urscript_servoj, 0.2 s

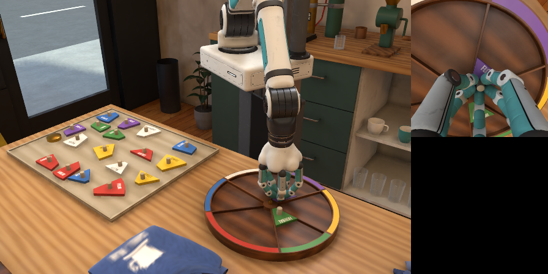R joints -68 49 89 4 43 -31, 276 553 43, -5 0 -100, -9 100 1, 15, tips 0 -16 146, 17 -6 146, 9 13 146, -9 12 146, -14 -5 147. Torso joints 758. Base. Camera 803 1179 637, -40 -79 -47, -88 47 -3
servoj([-1.1782, 0.8525, 1.5476, 0.0658, 0.7533, -0.5325])
rq_move(230)
set_thumb([0.000, -0.016, 0.146])
set_index([0.017, -0.006, 0.146])
set_middle([0.009, 0.013, 0.146])
set_ring([-0.009, 0.012, 0.146])
set_little([-0.014, -0.005, 0.147])
set_torso([0.758])
set_base([0.000, 0.000, 0.0000])

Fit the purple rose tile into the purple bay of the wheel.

servoj([-1.1786, 0.8274, 1.5574, 0.0649, 0.7683, -0.5309])
rq_move(228)
set_index([0.015, -0.005, 0.146])
set_ring([-0.010, 0.014, 0.146])
set_little([-0.016, -0.005, 0.147])
set_base([0.000, 0.000, 0.0001])
